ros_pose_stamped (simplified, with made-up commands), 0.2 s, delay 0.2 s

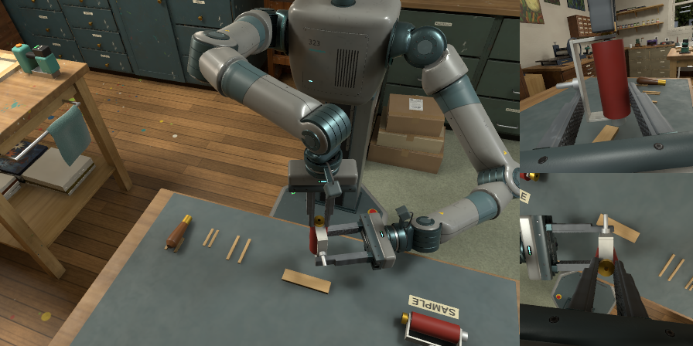R 641 109 223, -1 0 -100, 32 -95 0, 23. L 651 111 126, 47 -89 1, -88 -46 4, 63. Camera 1150 227 915, -62 -31 -72, -37 93 -7
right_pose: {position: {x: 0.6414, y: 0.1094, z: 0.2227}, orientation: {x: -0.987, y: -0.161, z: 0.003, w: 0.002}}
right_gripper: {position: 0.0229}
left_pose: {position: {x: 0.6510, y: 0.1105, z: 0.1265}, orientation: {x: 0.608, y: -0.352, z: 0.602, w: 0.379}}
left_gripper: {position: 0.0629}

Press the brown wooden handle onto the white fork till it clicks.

right_pose: {position: {x: 0.6410, y: 0.1098, z: 0.2236}, orientation: {x: -0.987, y: -0.161, z: 0.003, w: 0.001}}
right_gripper: {position: 0.0339}
left_pose: {position: {x: 0.6507, y: 0.1100, z: 0.1268}, orientation: {x: 0.608, y: -0.352, z: 0.604, w: 0.377}}
left_gripper: {position: 0.0234}
